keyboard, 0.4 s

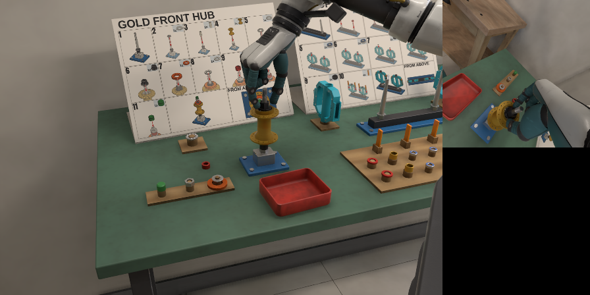R 74 315 734, 1 100 0, -89 1 -45, 13, tips 15 28 124, 16 66 125, 7 45 64, -10 42 57, -22 41 51. Base. Camera 458, -2 50 87, 100 4 0

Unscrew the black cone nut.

> d2 r1 s2 e36 z2 middle 0 -2 7 ring 0 -1 5 little 0 0 3
